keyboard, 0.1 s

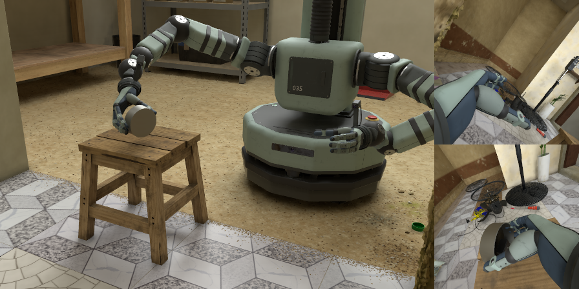R -204 339 1092, 66 46 -59, -74 27 -62, 76, tips 12 -8 104, 18 80 106, 3 81 105, -10 79 102. L 272 352 1008, -99 -3 -16, -16 14 98, 81, tips 13 10 103, 18 -89 104, 3 -89 105, -11 -90 102. Camera 699, 0 35 94, 100 -1 0

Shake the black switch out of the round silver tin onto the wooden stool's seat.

R> a2 w4 k2 e1 l2 x15
